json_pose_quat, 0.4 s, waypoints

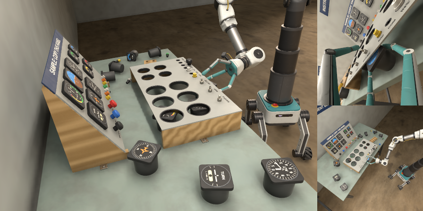R 623 -594 879, 53 -84 -16, -9 13 -99, 83, tips 0 -44 199, 44 24 200, -43 25 200. Base. Camera 1623 -696 1392, -84 -10 -53, -6 99 -8
{"arm": {"position": [0.623, -0.594, 0.879], "rotation": [0.179, -0.212, 0.730, -0.624], "gripper": 0.083, "thumb": [0.000, -0.044, 0.199], "index": [0.044, 0.024, 0.200], "middle": [-0.043, 0.025, 0.200]}, "base": [0.000, 0.000, 0.000]}

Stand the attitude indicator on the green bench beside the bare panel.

{"arm": {"position": [0.617, -0.576, 0.879], "rotation": [0.179, -0.214, 0.731, -0.623], "gripper": 0.062, "thumb": [0.000, -0.035, 0.198], "index": [0.032, 0.018, 0.199], "middle": [-0.031, 0.018, 0.198]}}
